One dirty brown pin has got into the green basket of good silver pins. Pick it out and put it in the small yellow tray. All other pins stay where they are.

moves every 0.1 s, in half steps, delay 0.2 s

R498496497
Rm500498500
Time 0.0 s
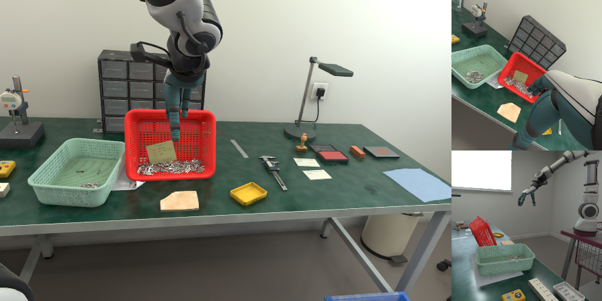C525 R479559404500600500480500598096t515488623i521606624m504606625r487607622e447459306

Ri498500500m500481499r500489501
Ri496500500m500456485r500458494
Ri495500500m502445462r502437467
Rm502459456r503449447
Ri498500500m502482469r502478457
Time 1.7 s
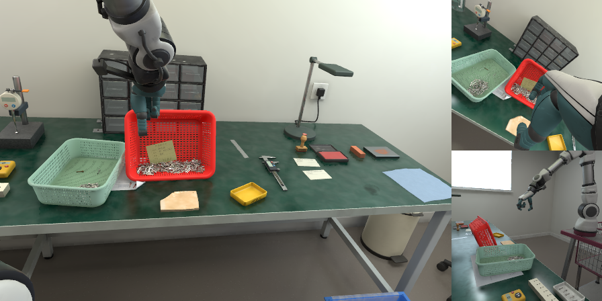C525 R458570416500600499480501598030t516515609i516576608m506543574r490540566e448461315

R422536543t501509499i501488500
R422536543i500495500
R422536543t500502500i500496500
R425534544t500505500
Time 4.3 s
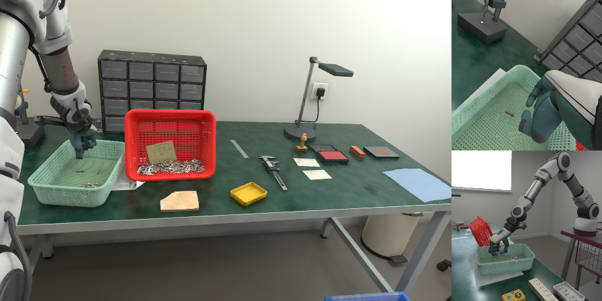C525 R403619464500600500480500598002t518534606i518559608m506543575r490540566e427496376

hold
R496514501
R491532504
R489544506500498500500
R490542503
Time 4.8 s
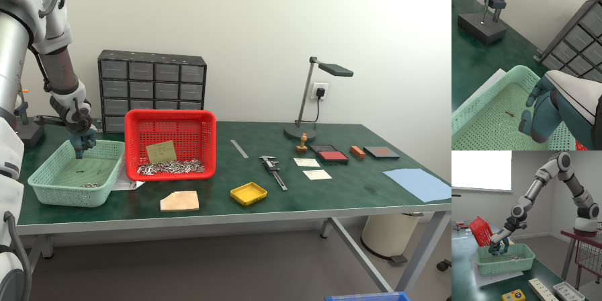C525 R402620464500600500480500598002t518534606i518559608m506543575r490540566e427497376

R493540500
R496536501e526532525
R497526500e526526521
R499518498e515520514
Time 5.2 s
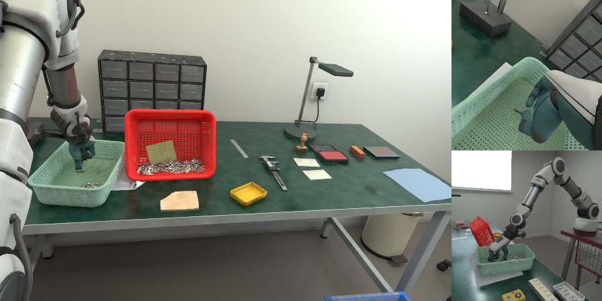C525 R400630466500600500480500598002t518534606i518559608m506543575r490540566e429504383

R499510498e507514510
R499506498e504510505
Re500506503
hold
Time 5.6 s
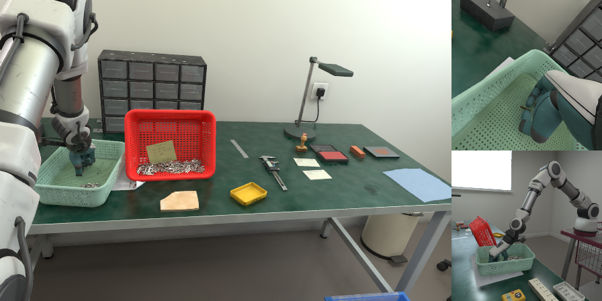C525 R400635466500600500480500598002t518534606i518559608m506543575r490540566e433508386

Ri500501501
hold
Rt500505500i500496501
hold
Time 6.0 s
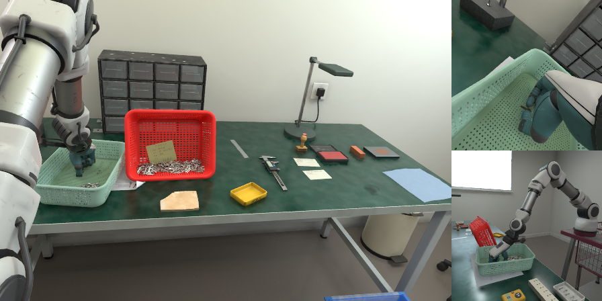C525 R400635466500600500480500598002t518534606i519559607m506543575r490540566e433508386

Ri501495500
R500500497i501495500
Rt500502500
Rt500498500i500499500
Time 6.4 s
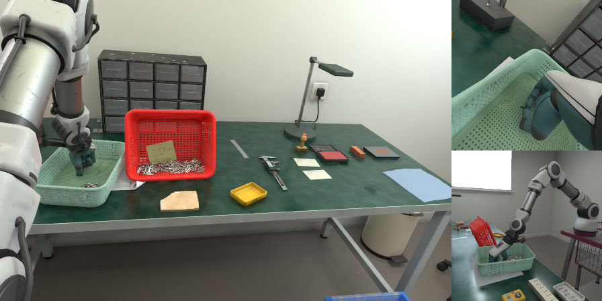C525 R400635466500600500480500598000t518539606i519555608m506543575r490540566e434508386

Rt500501499i500499499m500501499r500500499
Rt500503498i500497498m500500497r500500497
Ri500498499
R500490497i500497499m500500497r500500497
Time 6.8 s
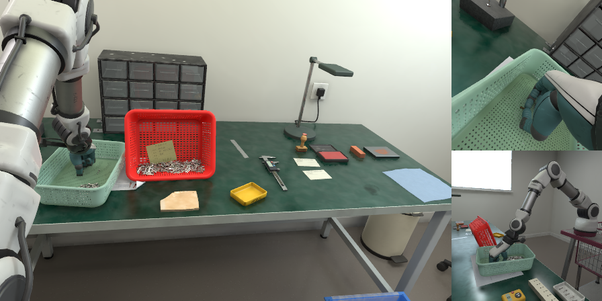C525 R400635466500600500480500598000t518538606i519553607m506543574r490540566e434508386

R500482497m500500497r500500497
R499478498m500500497
R499476498i501496498m500500497r500500497
R499468498m500500497r500501497
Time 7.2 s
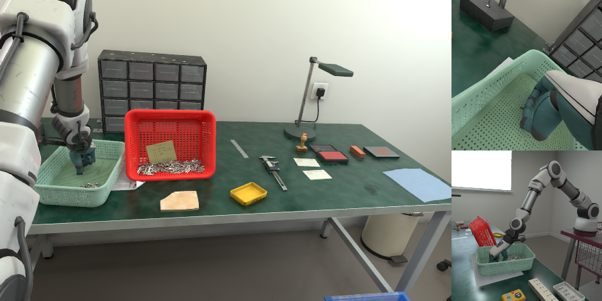C525 R400634466500600500480500598000t518539606i519553608m506543571r490540562e433507385

R499460498
R498454497t500503498m500500497
R499448498m500501498r500501499
R499452498
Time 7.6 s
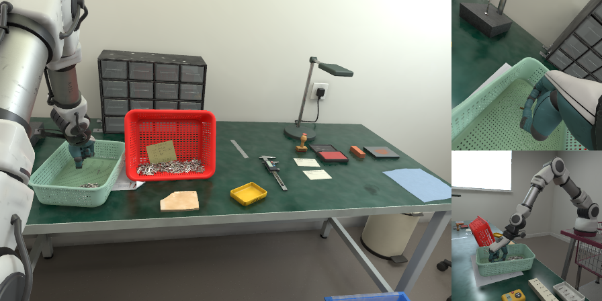C525 R400628466500600500480500598000t518539606i519552608m506543567r490541559e430503382

R499460498
R500476497
hold
hold
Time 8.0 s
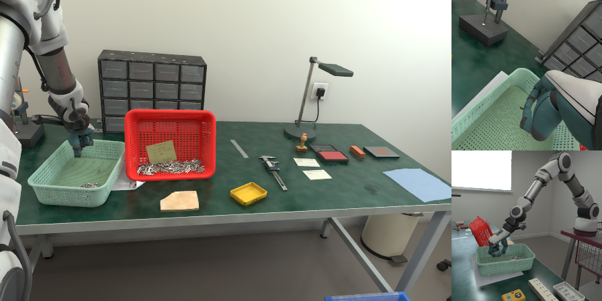C525 R400618466500600500479500598000t518539606i519552608m506544565r490542558e424497376

hold
hold
R498498497
R498500497
hold
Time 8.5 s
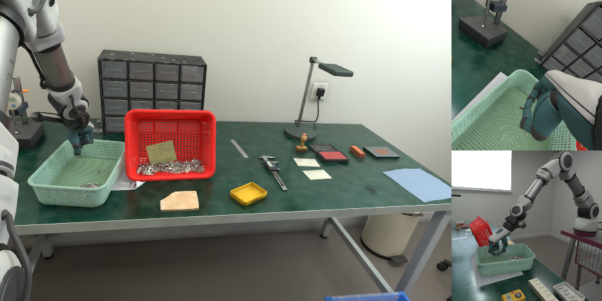C525 R400617466500600500480500598000t518539606i519552608m506544565r490542558e423496375

hold
R499496498
hold
R504486489
R515470474
R528458457
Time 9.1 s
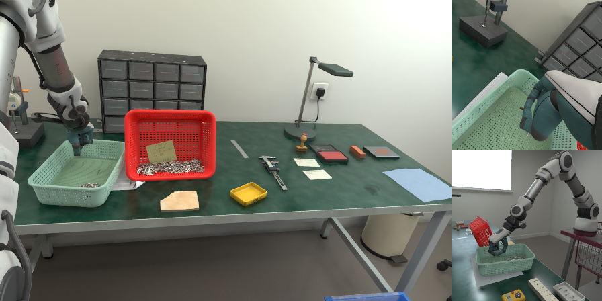C525 R400618466500600500480500598000t518539606i519552608m506544565r490542558e423496375

R541450444
R555452436500504500500
R568462434500508500500
R579474436500512500500
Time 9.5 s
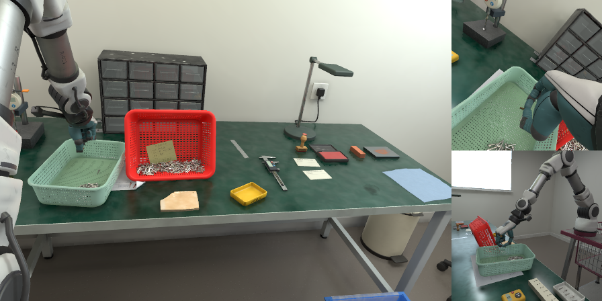C525 R408609456500600500480500598000t518539606i519552608m506544565r490542558e430488368

R584484439498514501500
R589494448498516501500
R597498460500518500500
R602502476499520498500
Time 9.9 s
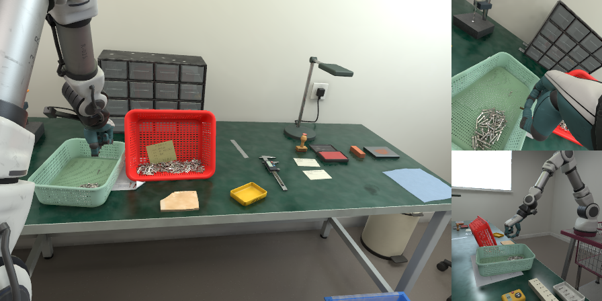C525 R425604443500600500489500599000t518539606i519552608m506544565r490542558e446479358

R603504488499520498500
R603506498500520500500
R600508507500520500500e546512505
R600510513499522498500
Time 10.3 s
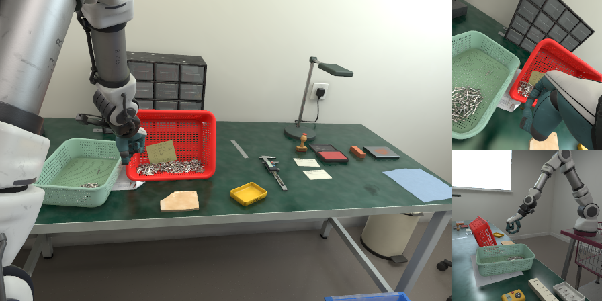C525 R448605438500600500505500600000t518539606i519552608m506544565r490542558e458477354

R600510517499522498500
R603508521502522499500
R603510521502522499500
R597510520500520500500
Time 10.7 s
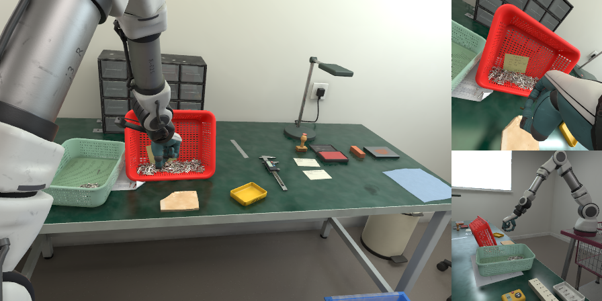C525 R471608442500600500521500598000t518539606i519552608m506544565r490542558e466480356

R600510520500518500500t501503499i501496497m500500499
R602510519502518499500
R600512520502516499500
R601516522500514497500
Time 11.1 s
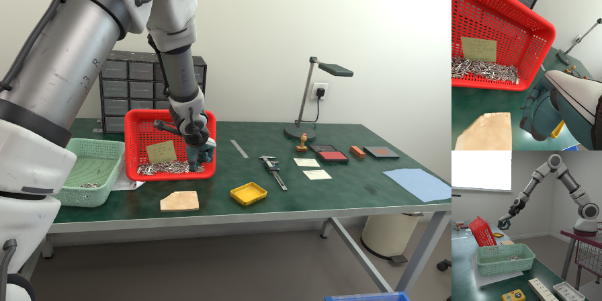C525 R494611447499600500535501594000t518539606i520552608m506544564r490542558e471485360

R597520520500512497500
R589526518502510499500
R586532515
R567530512
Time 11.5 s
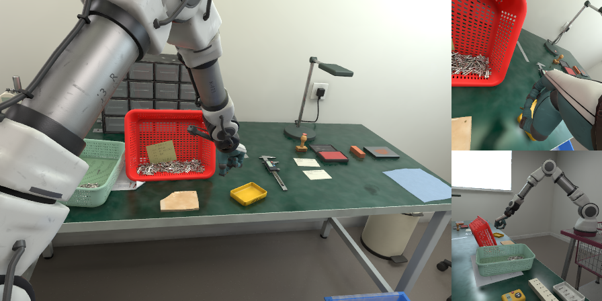C525 R516616452500600500545500589000t518539606i520552608m506544564r490542558e477493366

R552528509
R532520506
R516508501
hold
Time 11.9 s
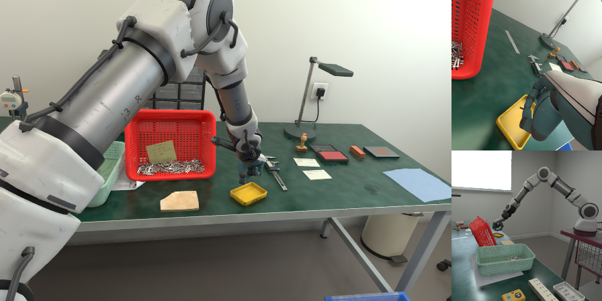C525 R530623455500600500546500589000t518539606i520552608m506544564r490542558e487502370

hold
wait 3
R497494500
hold
hold
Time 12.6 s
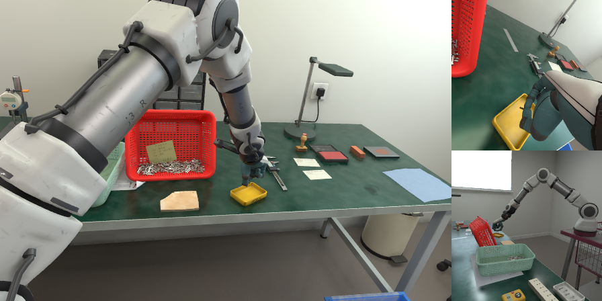C525 R531624455500600500546500589000t518539606i520552608m506544564r490542558e489504370

hold
R502508496
R505520494
R505528494
R504528495
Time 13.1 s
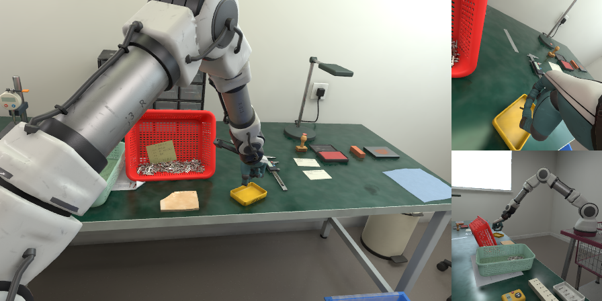C525 R531625455500600500546500589000t518539606i520552608m506544564r490542558e489504370

R505524496
R500520497
R499514496
R499510498
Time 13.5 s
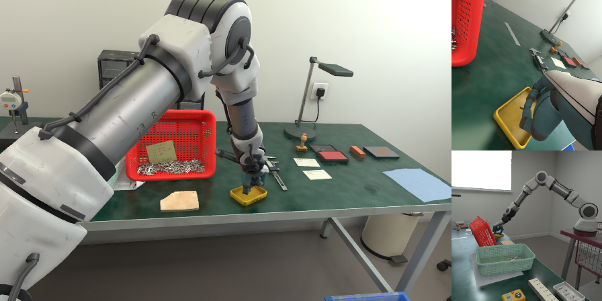C525 R532632454500600500546500589000t518539606i520552608m506544564r490542558e494509370

R497502500
hold
hold
hold
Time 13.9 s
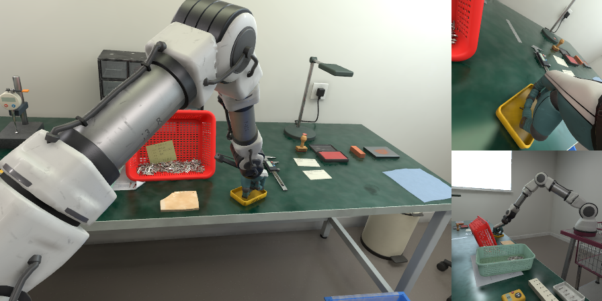C525 R532635454500600500546500589000t518539606i520552608m506544564r490542558e496511370

Rt500502500i500497498
Rt500501500i500499499
Rt500499500i500501500
Rt500496500i500503500
Rt500494500i500505500
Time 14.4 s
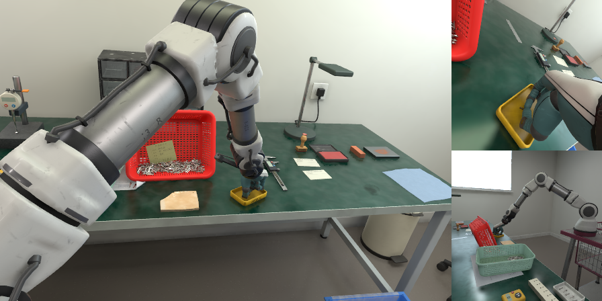C525 R532635454500600500546500589000t518539606i520552608m506544564r490542558e496511370

Ri499508500m500499505r500499504
Rm500499507r500499505
Ri499504500m500499507r500499506
R499494498i499501500m500500505r500499504
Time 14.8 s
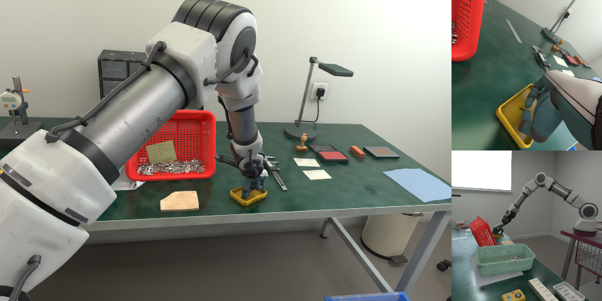C525 R532635454500600500546500589002t518534606i520557608m506544565r490542558e496511370

R499482498m500500503r500499503
R498466497t499494500i498506500
R498452494t498488500i498512500m500500501r500500501
R497442492t499491501
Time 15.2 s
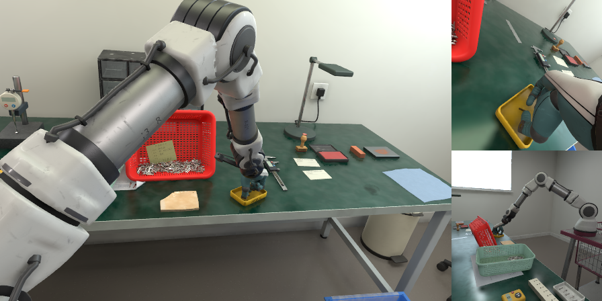C525 R532633454500600500546500589004t518533606i518561608m506543573r490540565e496510370

R493432488t499493501i499506500
R490422480t500498500
R488426474
R485434474e458456481
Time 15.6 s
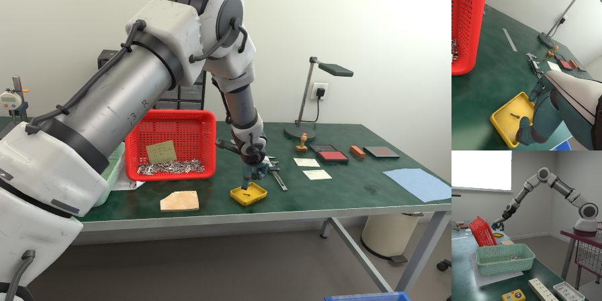C525 R531622453500600500546499589021t516522607i517573608m506543574r490540566e489501367

R488444474
R489454478
R493474488
R496490495
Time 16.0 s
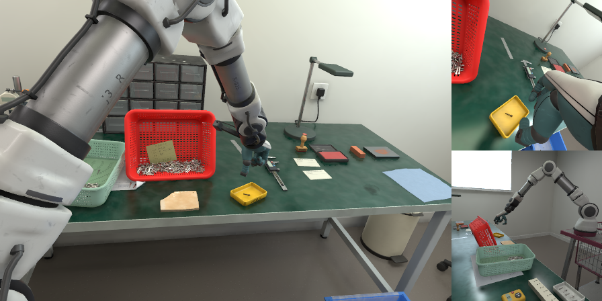C525 R529608448500600501546499589022t517521607i516573608m506543574r490540566e481491362

hold
hold
R499496498
hold
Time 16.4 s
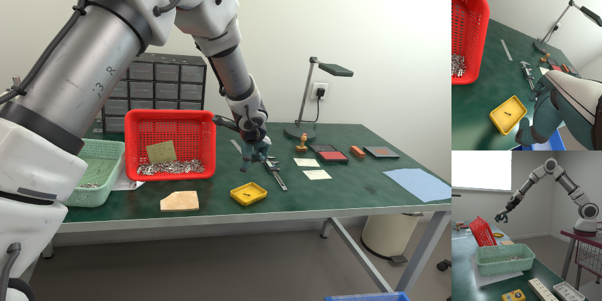C525 R528605446500600500546500589022t517521607i516573608m506543574r490540566e479489361

hold
hold
hold
hold
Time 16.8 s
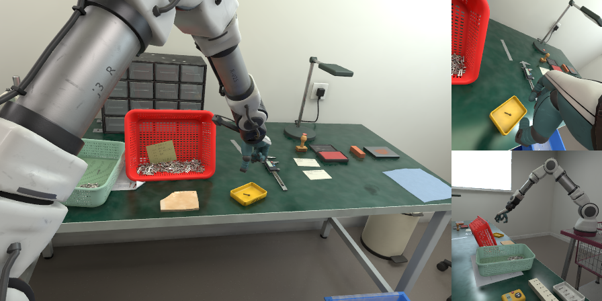C525 R528605446500600500546500589022t517521607i516573608m506543574r490540566e479489361

hold
hold
hold
hold
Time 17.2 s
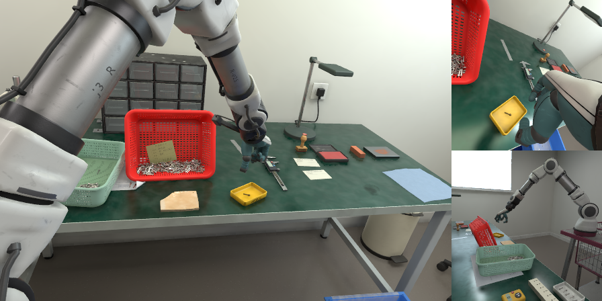C525 R528605446500600500546500589022t517521607i516573608m506543574r490540566e479489361

done
